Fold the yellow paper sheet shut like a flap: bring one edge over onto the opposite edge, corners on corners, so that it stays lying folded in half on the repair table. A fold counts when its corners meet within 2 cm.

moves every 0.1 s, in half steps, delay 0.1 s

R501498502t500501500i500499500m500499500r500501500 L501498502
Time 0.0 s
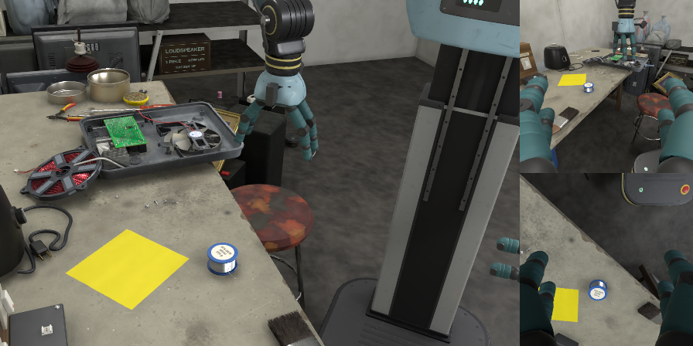C531 R515611459500600500592500461112t519434631i519566631m481566631r481434631e487513517 L588597380421507561561500579112t519566631i519434631m481434631r481566631e678577406

R496502498498506501500t500512500i500488500m500488500r500512500
R488504491496514501500
R477508483491524502500t500511500i500489500m500489500r500511500
R468512474488534501500t500510499i500490499m500490499r500510499
R461514469486540501500t500511500i500490500m500490500r500510500
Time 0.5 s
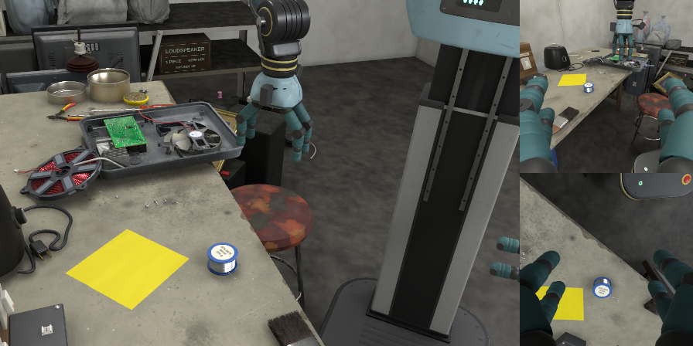C531 R512612457500600498588499453091t519447631i519554632m481554632r481446632e487514517 L588596380421507561561500579112t519566631i519434631m481434631r481566631e678577406

R459516466486544501500t500511500i500489500m500489500r500511500
R459516466484544502500t500511500i500489500m500489500r500511500
R459516466484546502500t500505500i500491500m500491500r500509500
R457516467484546502500t500504500i500496500m500496500r500504500
R456516466484546502500t500501500
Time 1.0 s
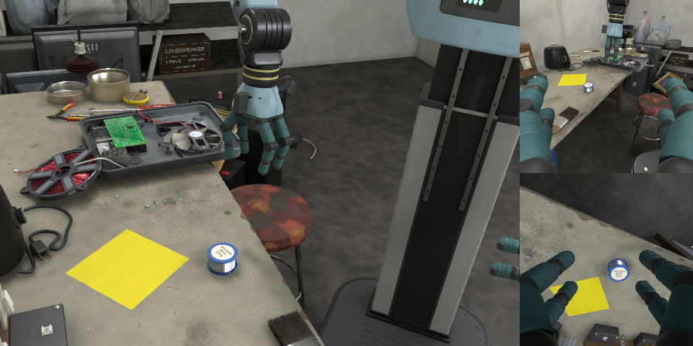C531 R503615450497599488570494429062t519461631i519540631m481540631r481460631e487518518 L588596380421507561561500579112t519566631i519434631m481434631r481566631e678577406

R458518464484546502500t500507499i500491499m500491499r500509499
R458516464484544502500t500501500i500498500m500498500r500502500
R459516466484544502500t500507500i500489499m500489499r500511499
R459516466484544502500t500498500i500502500m500502500r500498500
R459516466484546502500t500498500
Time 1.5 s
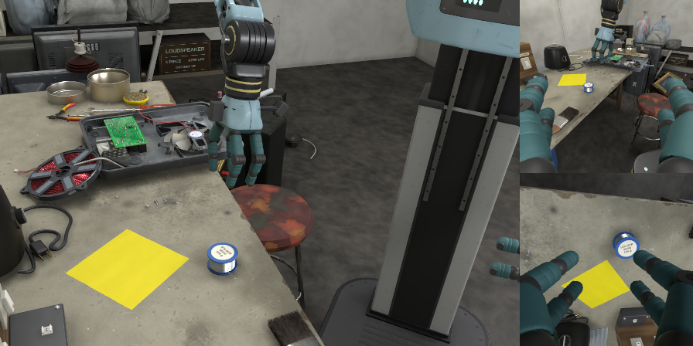C531 R494619443491598480545486412050t519466631i519533631m481533631r481467631e486525518 L588596380421507561561500579112t519566631i519434631m481434631r481566631e678577406

R458516464484546502500
R458516464484546502500
R459516466484546502500
R459516466484546502500
R459516466484546502500
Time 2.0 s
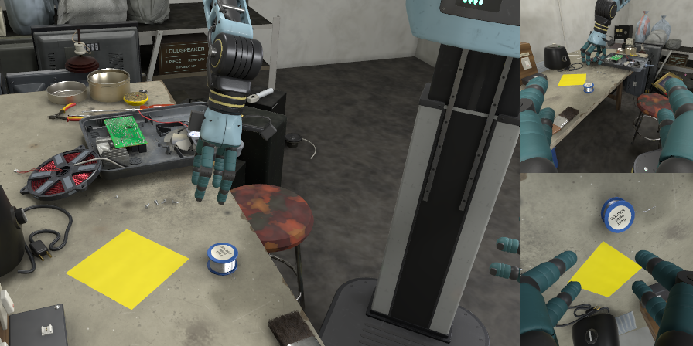C531 R486622436483595474518477404057t519463631i519536631m481536631r481464631e486534517 L588596380421507561561500579112t519566631i519434631m481434631r481566631e678577406

R460516465484544502500
R459516463484544502500
R459516463484544502500
R459518466484546502500
R459518466484546502500
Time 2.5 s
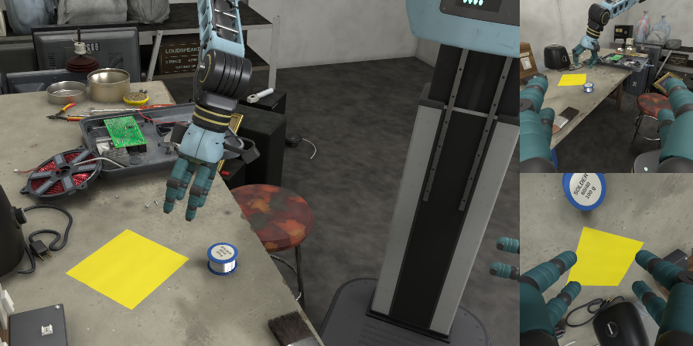C531 R476626428473592471485466407057t519463631i519537631m481537631r481463631e488546515 L588596380421507561561500579112t519566631i519434631m481434631r481566631e678577406

R460516465484546502500
R463514468487542503500
R469510473490534503500
R481508482492524503500
hold
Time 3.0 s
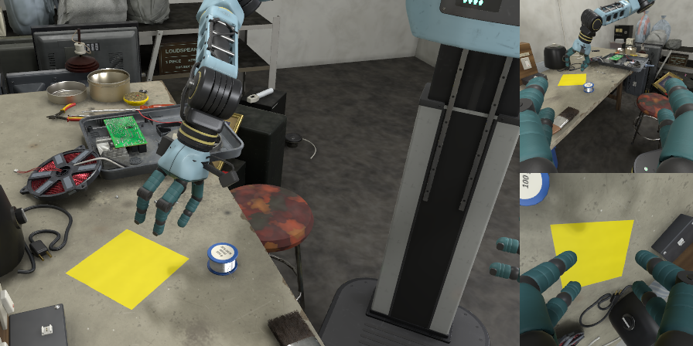C531 R468629421464589472460458418057t519463631i519537631m481537631r481463631e491558510 L588596380421507561561500579112t519566631i519434631m481434631r481566631e678577406

hold
hold
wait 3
R501496502
hold
hold
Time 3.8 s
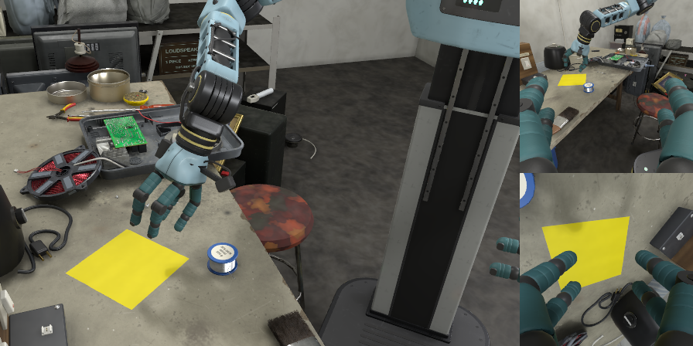C531 R467630420462588472457457421057t519463631i519537631m481537631r481463631e492560509 L588596380421507561561500579112t519566631i519434631m481434631r481566631e678577406

hold
R500500503
R492506503505500494500
R482516503509500486500
R471528502516500478500
R461536502521500471500
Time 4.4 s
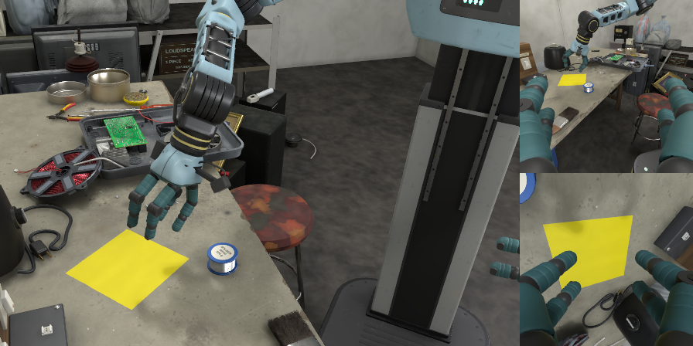C531 R465631421466591475455461419057t519463631i519537631m481537631r481463631e492560508 L588596380421507561561500579112t519566631i519434631m481434631r481566631e678577406

R457542503524498466500
R457544503526498465500
R460546503524498466500
R464546502523500470500
R468550502519500475500
